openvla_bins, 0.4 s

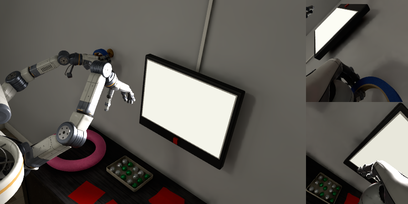R -155 7 1211, -10 87 49, 64 -32 70, 96, tips 15 -12 123, 21 106 124, 4 106 125, -13 107 122, -28 104 102. L -247 -216 1504, 63 -32 71, -74 -52 42, 8, tips 18 -36 124, 21 -61 125, 4 -58 125, -12 -54 122, -28 -56 109. Camera 1116, 10 -87 -49

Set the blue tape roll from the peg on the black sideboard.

128 128 128 128 128 128 255 128 128 128 128 128 128 128 128 128 128 128 128 128 128 128 105 125 91 128 128 128 0 128 120 121 128 133 125 128 130 127 128 128 128 128 128 128
